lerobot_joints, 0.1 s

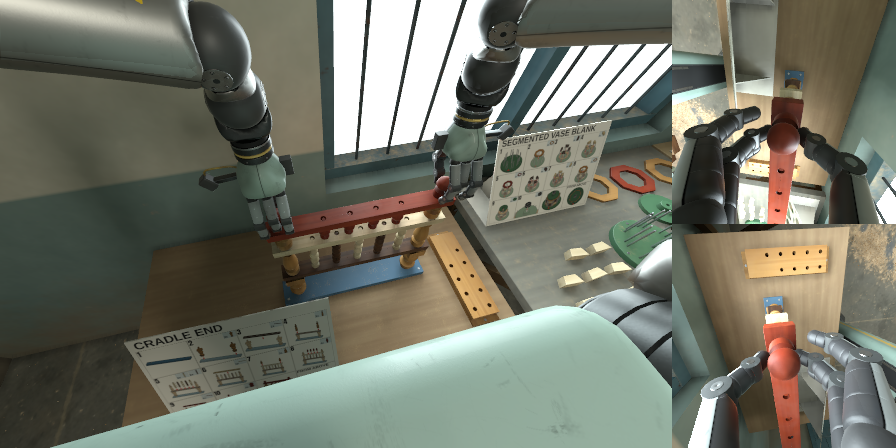R joints 138 52 -138 113 -77 27 -39, 449 -347 1132, -11 0 -99, -99 1 11, 25, tips 0 -25 147, 23 35 147, 0 18 148, -23 35 147. L joints 125 13 -117 107 -61 33 3, 450 23 1133, -11 -2 -99, 99 0 -11, 23, tips 0 22 145, 23 -35 146, 0 -19 149, -23 -35 146. Torso joints 832. Base. Head -14 55. Camera 124 -19 1548, 55 -14 -82, -24 -97 0
{"right_j1.pos": 138.2, "right_j2.pos": 52.1, "right_j3.pos": -138.2, "right_j4.pos": 113.2, "right_j5.pos": -77.0, "right_j6.pos": 27.0, "right_j7.pos": -39.0, "right_grip.pos": 20, "right_thumb_x.pos": 0.0, "right_thumb_y.pos": -25.0, "right_thumb_z.pos": 146.7, "right_index_x.pos": 23.0, "right_index_y.pos": 35.1, "right_index_z.pos": 147.2, "right_middle_x.pos": 0.0, "right_middle_y.pos": 17.8, "right_middle_z.pos": 148.3, "right_ring_x.pos": -23.0, "right_ring_y.pos": 35.3, "right_ring_z.pos": 146.9, "left_j1.pos": 124.9, "left_j2.pos": 12.9, "left_j3.pos": -116.5, "left_j4.pos": 106.9, "left_j5.pos": -61.5, "left_j6.pos": 33.3, "left_j7.pos": 3.3, "left_grip.pos": 18, "left_thumb_x.pos": 0.0, "left_thumb_y.pos": 22.1, "left_thumb_z.pos": 144.9, "left_index_x.pos": 23.0, "left_index_y.pos": -34.8, "left_index_z.pos": 146.4, "left_middle_x.pos": 0.0, "left_middle_y.pos": -18.8, "left_middle_z.pos": 148.7, "left_ring_x.pos": -23.0, "left_ring_y.pos": -35.0, "left_ring_z.pos": 146.2, "t1.pos": 832.4, "forward.pos": 0.0, "left.pos": 0.0, "turn_left.pos": 0.0, "pan.pos": -14.0, "tilt.pos": 55.0}

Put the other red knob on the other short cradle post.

{"right_j1.pos": 137.9, "right_j2.pos": 52.1, "right_j3.pos": -138.3, "right_j4.pos": 113.2, "right_j5.pos": -76.8, "right_j6.pos": 26.9, "right_j7.pos": -39.0, "right_grip.pos": 8, "right_thumb_x.pos": 0.0, "right_thumb_y.pos": -22.5, "right_thumb_z.pos": 146.2, "right_index_x.pos": 23.0, "right_index_y.pos": 35.5, "right_index_z.pos": 147.2, "right_middle_x.pos": 0.0, "right_middle_y.pos": 13.2, "right_middle_z.pos": 147.3, "right_ring_x.pos": -23.0, "right_ring_y.pos": 35.0, "right_ring_z.pos": 146.9, "left_j1.pos": 124.7, "left_j2.pos": 12.9, "left_j3.pos": -116.7, "left_j4.pos": 106.8, "left_j5.pos": -61.4, "left_j6.pos": 33.1, "left_j7.pos": 3.2, "left_grip.pos": 17, "left_thumb_x.pos": 0.0, "left_thumb_y.pos": 20.3, "left_thumb_z.pos": 144.8, "left_index_x.pos": 23.0, "left_index_y.pos": -34.5, "left_index_z.pos": 146.4, "left_middle_x.pos": 0.0, "left_middle_y.pos": -19.8, "left_middle_z.pos": 149.7, "left_ring_x.pos": -23.0, "left_ring_y.pos": -35.0, "left_ring_z.pos": 146.2, "t1.pos": 832.0, "forward.pos": 0.0, "left.pos": 0.0, "turn_left.pos": 0.0, "pan.pos": -14.0, "tilt.pos": 55.0}
